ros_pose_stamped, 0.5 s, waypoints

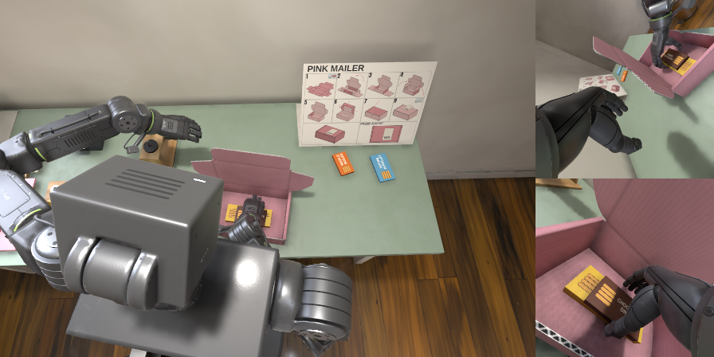R 321 -19 40, 2 0 -100, 100 4 2, 69, tips 13 -2 104, 18 80 106, 3 80 106, -11 80 102, -23 81 89. L 458 190 231, 31 0 -95, -9 100 -3, 50, tips 12 -8 105, 17 -71 105, 3 -71 106, -10 -71 102, -23 -72 92. Base. Camera 39 -129 1042, 38 7 -92, 18 -98 0
right_pose: {position: {x: 0.3208, y: -0.0187, z: 0.0400}, orientation: {x: 0.693, y: 0.721, z: 0.008, w: 0.006}}
right_gripper: {position: 0.0692}
right_thumb: {thumb_x: 0.0128, thumb_y: -0.0020, thumb_z: 0.1044}
right_index: {index_x: 0.0175, index_y: 0.0796, index_z: 0.1055}
right_middle: {middle_x: 0.0032, middle_y: 0.0799, middle_z: 0.1055}
right_ring: {ring_x: -0.0107, ring_y: 0.0801, ring_z: 0.1022}
right_little: {little_x: -0.0233, little_y: 0.0811, little_z: 0.0893}
left_pose: {position: {x: 0.4585, y: 0.1904, z: 0.2310}, orientation: {x: -0.045, y: 0.987, z: -0.005, w: 0.157}}
left_gripper: {position: 0.0500}
left_thumb: {thumb_x: 0.0124, thumb_y: -0.0083, thumb_z: 0.1046}
left_index: {index_x: 0.0172, index_y: -0.0708, index_z: 0.1054}
left_middle: {middle_x: 0.0033, middle_y: -0.0712, middle_z: 0.1057}
left_ring: {ring_x: -0.0104, ring_y: -0.0708, ring_z: 0.1021}
left_little: {little_x: -0.0234, little_y: -0.0724, little_z: 0.0922}
base: {forward: 0.0000, left: 0.0000, turn_left: 0.000}

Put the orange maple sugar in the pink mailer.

right_pose: {position: {x: 0.3212, y: -0.0686, z: 0.1063}, orientation: {x: 0.715, y: 0.697, z: 0.045, w: -0.009}}
right_gripper: {position: 0.0694}
right_thumb: {thumb_x: 0.0129, thumb_y: -0.0019, thumb_z: 0.1044}
right_index: {index_x: 0.0175, index_y: 0.0798, index_z: 0.1055}
right_middle: {middle_x: 0.0032, middle_y: 0.0797, middle_z: 0.1056}
right_ring: {ring_x: -0.0107, ring_y: 0.0803, ring_z: 0.1022}
right_little: {little_x: -0.0233, little_y: 0.0813, little_z: 0.0898}
left_pose: {position: {x: 0.4585, y: 0.1905, z: 0.2309}, orientation: {x: -0.045, y: 0.987, z: -0.005, w: 0.156}}
left_gripper: {position: 0.0502}
left_thumb: {thumb_x: 0.0122, thumb_y: -0.0086, thumb_z: 0.1043}
left_middle: {middle_x: 0.0033, middle_y: -0.0713, middle_z: 0.1055}
left_ring: {ring_x: -0.0104, ring_y: -0.0711, ring_z: 0.1020}
left_little: {little_x: -0.0235, little_y: -0.0724, little_z: 0.0921}
